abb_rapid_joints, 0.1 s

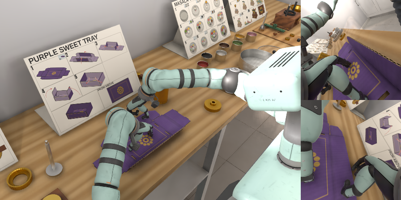R joints 85 38 -61 78 96 -84 44, 607 -56 12, -18 -13 -97, 78 58 -22, 19, tips 13 18 90, 13 62 93, 5 36 62. L joints 62 30 -34 95 102 -95 -7, 519 17 12, 12 -3 -99, 2 100 -3, 81, tips 14 12 102, 18 -89 104, 5 -90 105. Torso joints 180. Base. Camera 45 518 784, 51 -58 -64, -72 -69 4
T_ROB_R: MoveAbsJ [84.8,37.9,-61.5,77.6,95.7,-84.2,43.7], vmax, fine, tool0;
T_ROB_R: g_MoveTo 18.6;
T_ROB_R: Set_thumb [13.3,18.2,90.5];
T_ROB_R: Set_index [13.3,62.3,92.8];
T_ROB_R: Set_middle [5.5,36.5,62.4];
T_ROB_L: MoveAbsJ [61.9,30.3,-33.6,95.3,101.8,-95.3,-7.0], vmax, fine, tool0;
T_ROB_L: g_MoveTo 80.6;
T_ROB_L: Set_thumb [13.9,11.7,101.8];
T_ROB_L: Set_index [17.8,-89.2,104.2];
T_ROB_L: Set_middle [5.1,-90.0,104.9];
Set_torso [179.8];
Set_base [0.0,0.0,0.0];

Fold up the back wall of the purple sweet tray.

T_ROB_R: MoveAbsJ [85.4,38.6,-61.3,79.0,97.1,-85.3,44.5], vmax, fine, tool0;
T_ROB_R: g_MoveTo 3.9;
T_ROB_R: Set_thumb [13.3,18.4,90.1];
T_ROB_R: Set_index [15.3,49.3,87.8];
T_ROB_R: Set_middle [5.5,36.5,62.5];
T_ROB_L: MoveAbsJ [61.5,29.7,-34.7,94.1,100.6,-95.4,-7.4], vmax, fine, tool0;
T_ROB_L: g_MoveTo 73.7;
T_ROB_L: Set_thumb [16.6,3.3,103.8];
T_ROB_L: Set_index [17.8,-89.1,104.3];
T_ROB_L: Set_middle [4.9,-79.3,108.9];
Set_torso [178.8];
